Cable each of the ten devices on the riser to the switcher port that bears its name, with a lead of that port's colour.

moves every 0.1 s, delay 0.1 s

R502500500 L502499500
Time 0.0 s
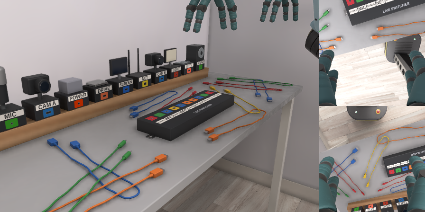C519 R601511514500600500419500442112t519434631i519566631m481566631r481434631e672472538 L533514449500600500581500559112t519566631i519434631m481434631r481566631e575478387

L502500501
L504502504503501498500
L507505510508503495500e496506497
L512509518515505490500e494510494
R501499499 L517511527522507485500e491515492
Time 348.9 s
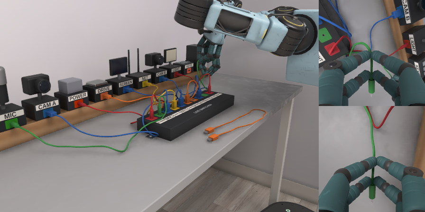C519 R556577596485596475414500551000t518502629i519513631m481510629r481492629e640516599 L544552550466591526456461581000t519506630i519491630m481491630r481508629e524504470

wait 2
R502499501 L502500502 B499500502
R503499503500501500500 L502500503500501500500 B499500504
R504499505 L502499505 B499499505
R505499506500502500500e502497501 L502499506500502500500 B498499506
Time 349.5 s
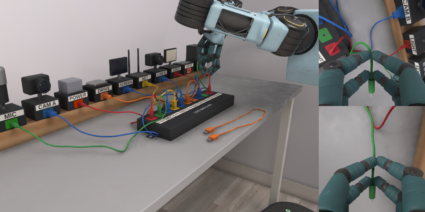C519 R556577595485596475414500551000t518502629i519513631m481510629r481492629e640516599 L544553549466591526456461581000t519506630i519491630m481491630r481508629e525504469

R506500508 L502499508 B498499508
R507499508500502500500 L503499509500502501500 B497500509
R507499509500503500500 L503499511501503501500 B497500510
R508499511500503500500 L504500513501503500500 B496499511
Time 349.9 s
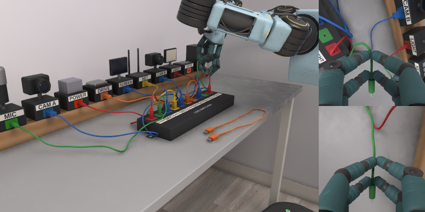C519 R556577595486596475414500550000t518502629i519513631m481510629r481492629e640515599 L544553549466590525456461581000t519506630i519491630m481491630r481508629e527504468

R509499513500504500500 L504499514500504500500 B497499513
R511499515 L505499516500504500500e502495514 B496499515
R511499516500504500500 L504499517500504500500 B496499516
R512499516500504500500 L504499518501504500500 B495498516
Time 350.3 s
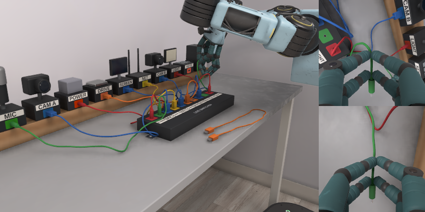C519 R556577595486596474413500550000t518502629i519513631m481510629r481492629e640515600 L544553549466590525456461581000t519506630i519491630m481491630r481508629e528503467

R512499517500505500500 L505499520501505500500 B495498517
R513500519500505500500 L505499522500505500500 B494498518
R514500520500505500500 L505499522500505500500 B494499520
R514500521500505500500 L505499523500505500500 B494499521
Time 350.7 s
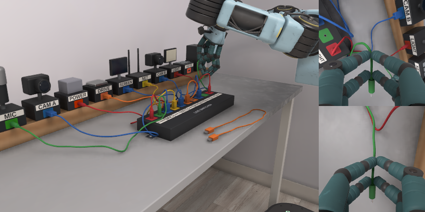C519 R556577595486596474413500550000t518502629i519513631m481510629r481492629e640514601 L544553549466591525456461581000t519506630i519491630m481491630r481508629e532502465

R515499522501506500500 L506499524501506500500 B494498522
R515499523501506500500e513498509 L506500525501506501500 B494498522
R516499524500506500500e515497509 L506500526500506501500 B494498522
R516499524500506500500e514498509 L506499527500506501500 B493498523
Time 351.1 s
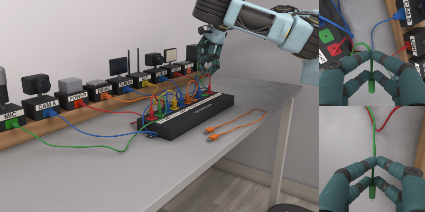C519 R556577594486596475413500550000t518502629i519513631m481510629r481492629e640514602 L544553548466590525456461580000t519506630i519491630m481491630r481508629e537502463

R516499524500506500500e515497509 L506499528500506500500 B493498524
R517499525500506500500 L507499528501507500500 B493498525
R517499526500507500500 L506499528501507500500 B493498525
R517500527500507500500 L506500529501507500500 B492498526
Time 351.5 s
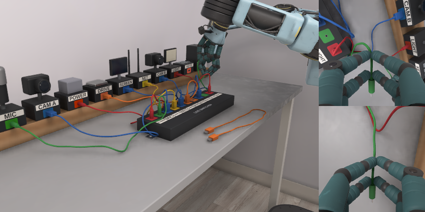C519 R556577594485596475413500549000t518502629i519513631m481510629r481492629e640513604 L544553548465590525456461581000t519506630i519491630m481491630r481508629e544501460

R517500527500507500500 L506499530501507500500 B492498526
R518499527500507500500 L506499530501507500500 B493498526
R518499527500507500500 L506499529500507500500e506498526 B493498525
R517500527500507500500 L506500530500507500500e506499526 B493498526
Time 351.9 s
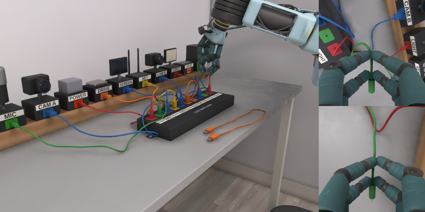C519 R556577594485596474413500550000t518502629i519513631m481510629r481492629e640513605 L544553548466591525455461580000t519506630i519491630m481491630r481508629e550502459

R517500526500507500500 L506499530500507501500 B492498526
R518499526501507500500 L507499529501507501500 B492497526
R518499526501507499500 L507499529501507500500 B492497525
R518499526500506499500e515498508 L507499529501507500500 B493498525
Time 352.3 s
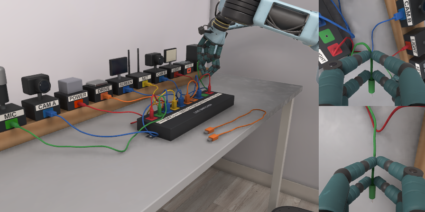C519 R556577594485596475413500550000t518502629i519513631m481510629r481492629e640513606 L544553548465590525455461581000t519506630i519491630m481491630r481508629e556502458

R516499526500506500500 L506499529501507500500 B493498525
R515499525500506500500 L505500528501507500500 B493498525
R516499524500507500500 L505500527500506500500 B493498524
R517499524500507500500 L506499527500506501500 B493498523
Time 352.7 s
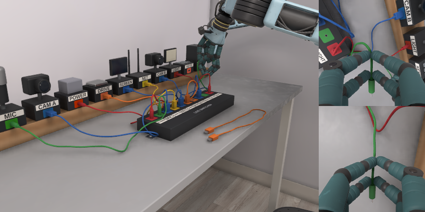C519 R556577594486596474413500549000t518502629i519513631m481510629r481492629e640513607 L544553548466591525455461580000t519506630i519491630m481491630r481508629e562503458

R516499524500506500500 L506499526500506501500 B494498523
R515499523501506500500 L505499525501506501500 B494498522
R514499522501505500500 L505500523501506500500 B494499521
R513499520500505500500 L504500522501505500500 B494499520
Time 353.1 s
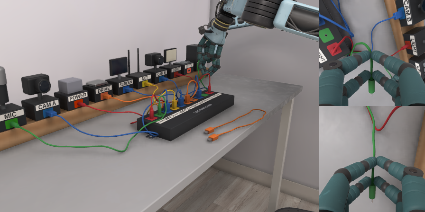C519 R556577594485596475413500550000t518502629i519513631m481510629r481492629e640513608 L544553549465590525456461581000t519506630i519491630m481491630r481508629e569504458

R513499519500505500500 L505499521501505500500 B494498519
R513499519500505500500 L505499521501505500500 B495498518
R513500519500505499500e510497504 L505499521500505500500 B495498518
R511499517500505499500e509498504 L504499519500505500500e508501519 B495499517
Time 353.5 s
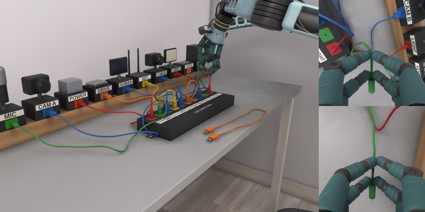C519 R556577595485596474413500550000t518502629i519513631m481510629r481492629e641514609 L545553549466590525456461580000t519506630i519491630m481491630r481508629e575505459

R510499515501504500500 L503499516500504500500 B495499515
R510498513501504500500 L504498515501504501500 B496499513
R509499512501503500500 L504499514501504501500 B497499513
R508499512500503500500 L503500513 B497499512
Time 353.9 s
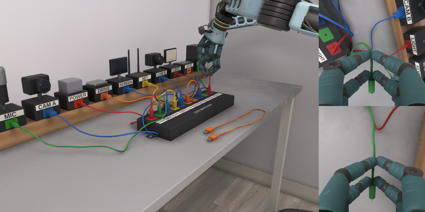C519 R557577595485596475413500550000t518502629i519513631m481510629r481492629e641513609 L545552549466591525456461581000t519506630i519491630m481491630r481508629e580506460

R507499510500503500500 L502500511500503500500 B497499510
R507499509 L502499509 B497499508
R506499507500502500500 L503499508500502500500 B498500507
R505499506500502500500 L503499506 B498500506
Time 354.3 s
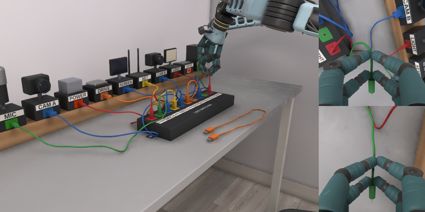C519 R557577595485596475413500550000t518502629i519513631m481510629r481492629e641514609 L545553549466591525456461581000t519506630i519491630m481491630r481508629e584507461

R504499504 L502499504 B499500505
R503499503 L501499503501501501500
B500500502
L501500501500501500500
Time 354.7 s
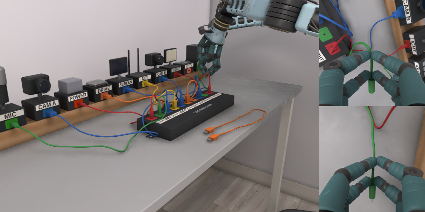C519 R557577595485596475414500551000t518502629i519513631m481510629r481492629e641514609 L545552550466590526456460581000t519506630i519491630m481491630r481508629e585507462

hold
hold
L501499498
hold
hold
